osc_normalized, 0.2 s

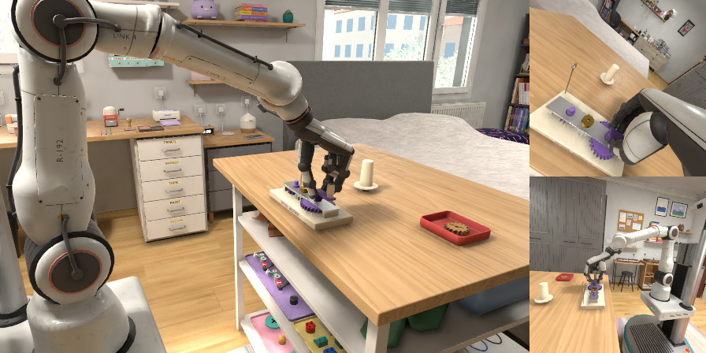R 624 65 74, 0 -1 -100, 100 -7 0, 18, tips 21 46 176, 33 84 177, 9 84 177, -14 61 79, -31 59 72. Base. Camera 89 -616 393, 46 83 -32, 88 -48 0

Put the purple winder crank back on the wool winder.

[-0.006, -0.001, 0.014, 0.000, 0.000, 0.000, 0.96, 0.000, 0.000, 0.000, 0.000, 0.000, 0.000, 0.000, 0.000, 0.000, 0.000, 0.000, 0.000, 0.000, 0.000, 0.000, 0.000, 0.000, 0.000]
